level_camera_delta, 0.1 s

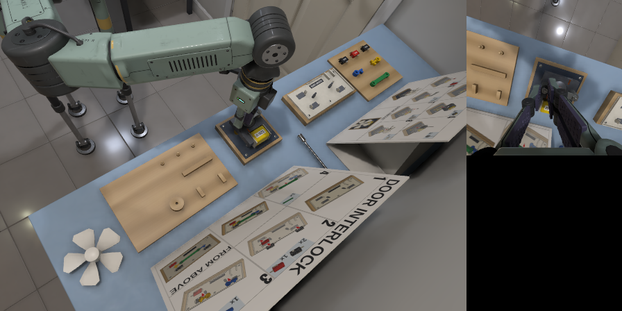R 109 556 357, 0 100 0, 58 0 81, 12. Camera 642, 14 90 42, 99 -16 0

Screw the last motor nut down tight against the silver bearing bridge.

R500500500500500500500
